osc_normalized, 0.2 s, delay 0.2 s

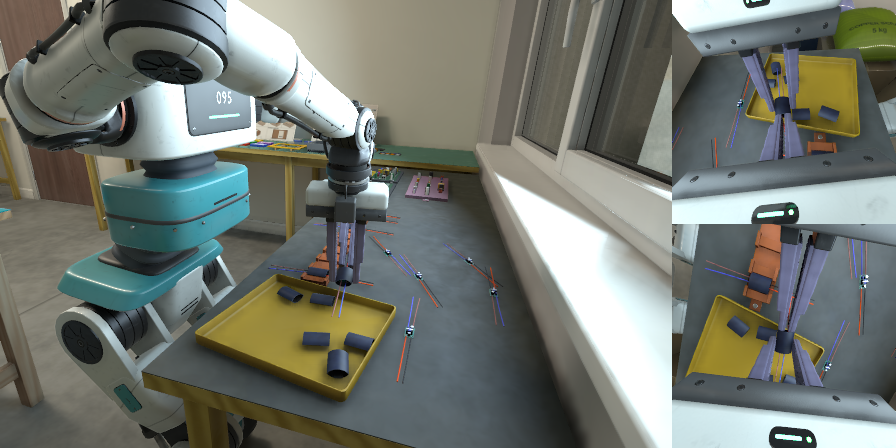R 401 -46 72, -2 10 -99, 98 17 0, 30. L 394 -3 75, 12 -69 -72, -98 -17 0, 5. Base. Camera 545 -613 378, -26 90 -34, 96 29 3

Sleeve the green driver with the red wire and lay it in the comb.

[0.000, 0.000, 0.000, 0.000, 0.000, 0.000, 0.57, 0.000, 0.000, 0.000, 0.000, 0.000, 0.000, 0.74, 0.000, 0.000, 0.000]
